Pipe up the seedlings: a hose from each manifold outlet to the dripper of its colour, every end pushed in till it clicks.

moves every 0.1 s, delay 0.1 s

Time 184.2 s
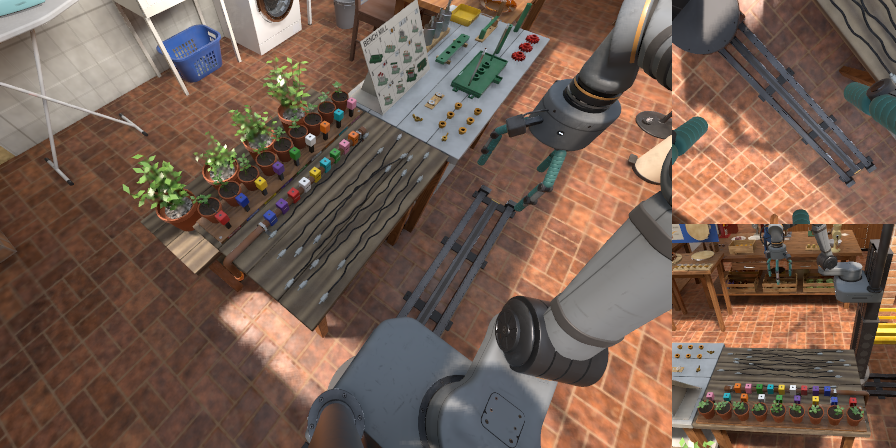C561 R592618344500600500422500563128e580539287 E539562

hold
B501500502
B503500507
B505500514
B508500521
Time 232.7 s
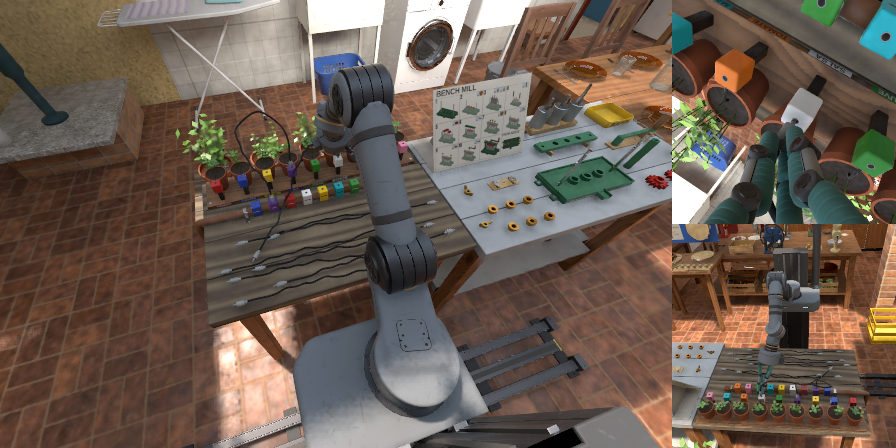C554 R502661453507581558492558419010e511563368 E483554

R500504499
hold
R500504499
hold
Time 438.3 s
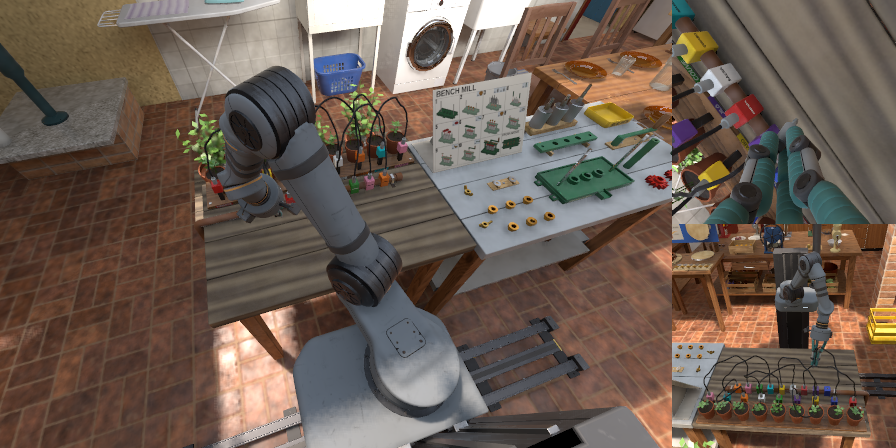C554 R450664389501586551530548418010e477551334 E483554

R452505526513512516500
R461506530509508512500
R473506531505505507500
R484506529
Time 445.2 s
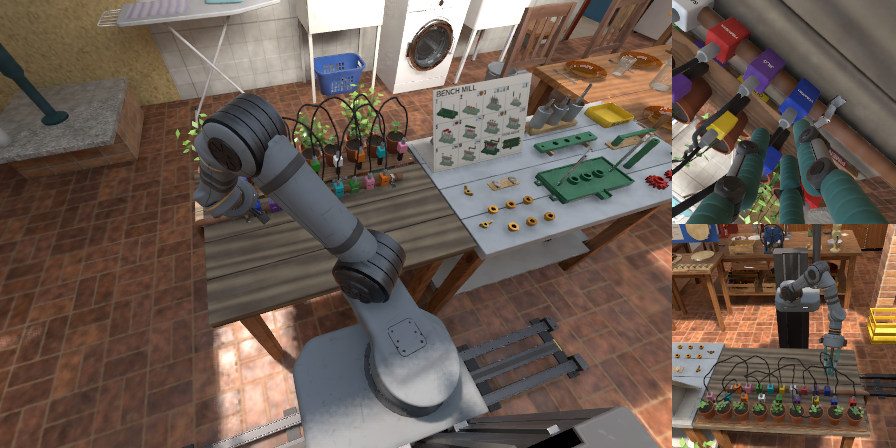C554 R434660395493578562509563423027e473553332 E483554

R539459481495505499500
R547463488495506500500
R554468495494507500500
R557473500494507499500
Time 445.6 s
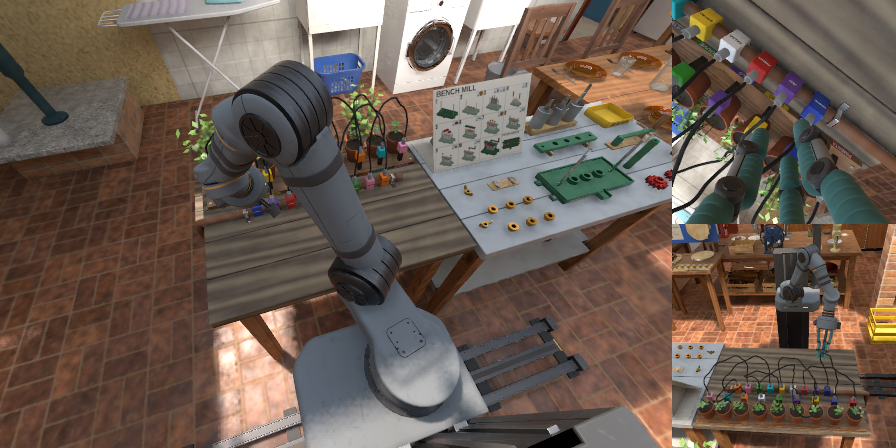C554 R451642387497582557503557418027e494541323 E483554

R558478504494507499500
R559481508494507499500
R560483511494506500500
R560485512494506500500
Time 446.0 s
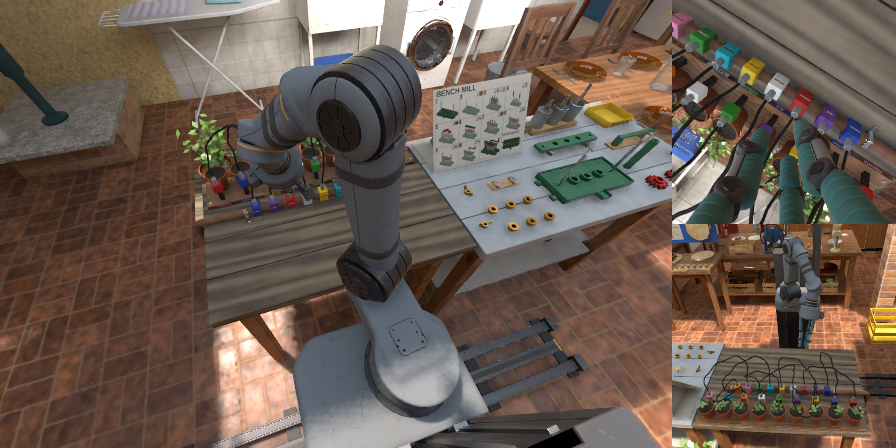C554 R473634389501586551496551414027e509538319 E483554

R554488512495505500500
R547490511496504499500
R539493510497503499500
R531495508498503499500
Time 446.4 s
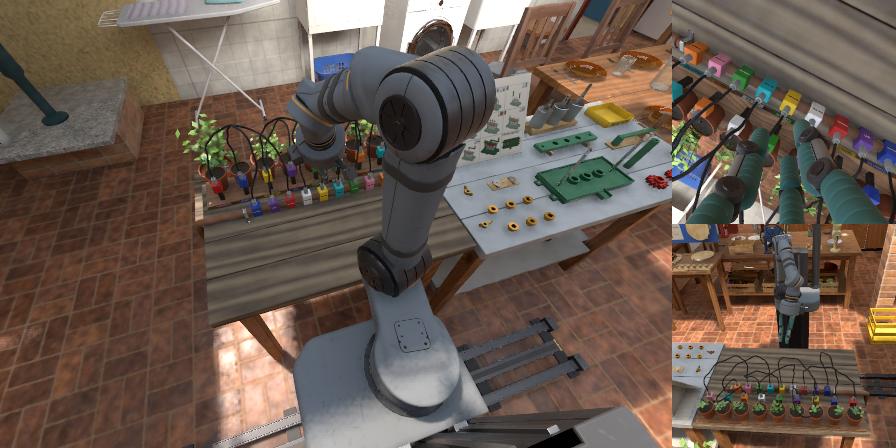C554 R496628393504590544490544411027e524537318 E483554

R517497505
hold
R499500500
hold
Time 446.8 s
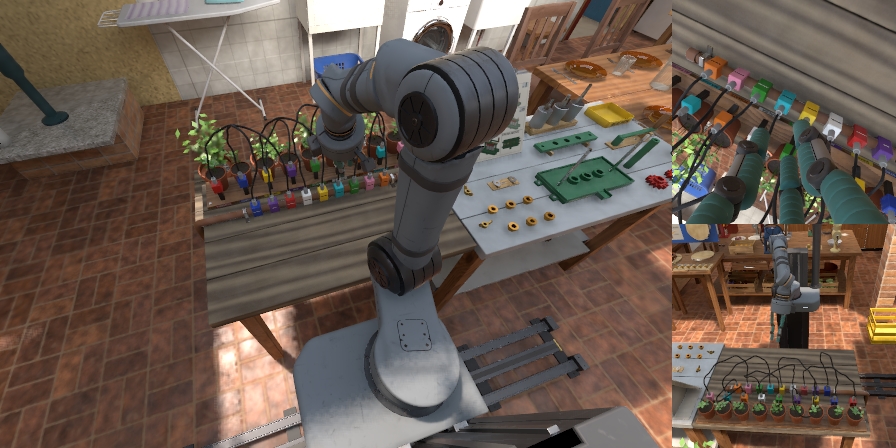C554 R504627396506590542488543410027e528537318 E483554

hold
hold
hold
hold
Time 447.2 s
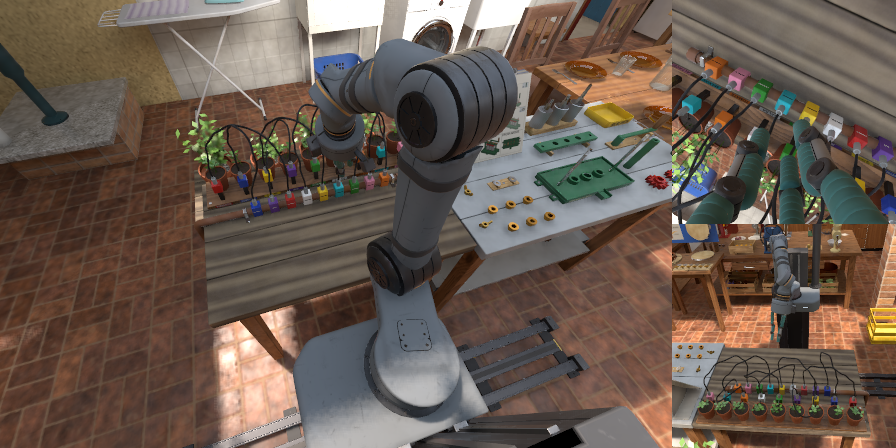C554 R504627396506590542488543410027e528537318 E483554

hold
hold
hold
hold
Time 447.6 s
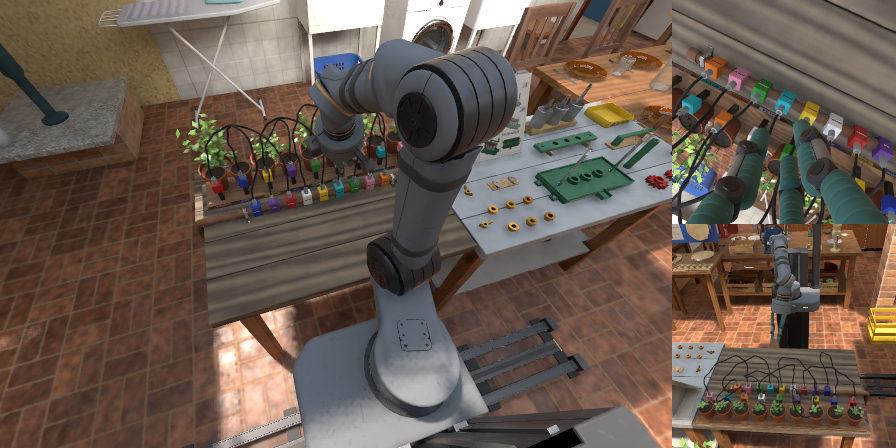C554 R504627396506590542488543410027e528537318 E483554

hold
hold
hold
hold
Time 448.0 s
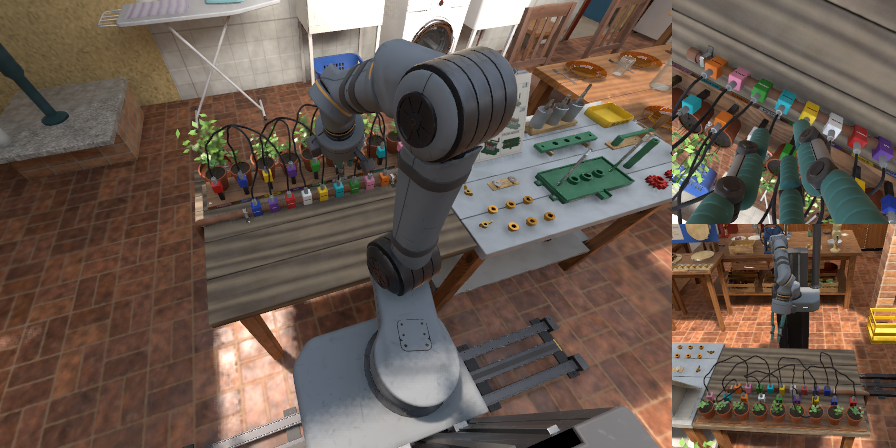C554 R504627396506590542488543410027e528537318 E483554

done
